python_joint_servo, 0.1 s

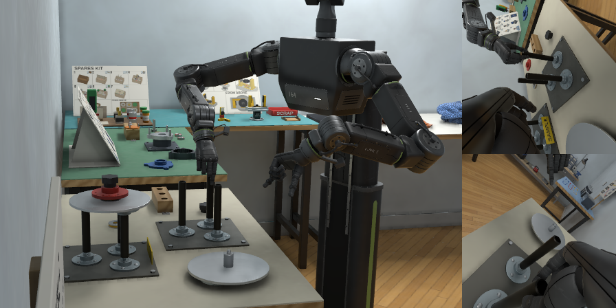R joints 71 40 -97 107 66 -40 7, 463 -37 151, 0 0 -100, 42 91 0, 8, tips 14 24 105, 13 53 106, 5 37 59, -8 35 52, -18 34 47. L joints 3 48 0 111 80 -67 -88, 481 285 201, 57 0 -82, 0 100 0, 61, tips 13 11 103, 13 -89 104, 5 -37 63, -8 -34 56, -18 -33 50. Torso joints 830. Base. Camera 1575 1510 649, -59 -78 -21, -80 60 2
right.servo_j([1.241, 0.702, -1.687, 1.865, 1.146, -0.691, 0.131])
right.gripper.move(0.008)
right.move_thumb(0.014, 0.024, 0.105)
right.move_index(0.013, 0.053, 0.106)
right.move_middle(0.005, 0.037, 0.059)
right.move_ring(-0.008, 0.035, 0.052)
right.move_little(-0.018, 0.034, 0.047)
left.servo_j([0.049, 0.845, 0.001, 1.943, 1.403, -1.162, -1.530])
left.gripper.move(0.061)
left.move_thumb(0.013, 0.011, 0.103)
left.move_index(0.013, -0.089, 0.104)
left.move_middle(0.005, -0.037, 0.063)
left.move_ring(-0.008, -0.034, 0.056)
left.move_little(-0.018, -0.033, 0.050)
torso.move(0.830)
base.move(0.000, 0.000, 0.000)

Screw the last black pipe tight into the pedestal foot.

right.servo_j([1.242, 0.703, -1.687, 1.866, 1.145, -0.691, 0.131])
right.gripper.move(0.012)
right.move_thumb(0.015, 0.020, 0.104)
right.move_index(0.012, 0.057, 0.105)
right.move_middle(0.005, 0.037, 0.058)
right.move_ring(-0.009, 0.035, 0.052)
left.move_thumb(0.013, 0.010, 0.103)
left.move_ring(-0.009, -0.034, 0.056)
left.move_little(-0.018, -0.032, 0.051)
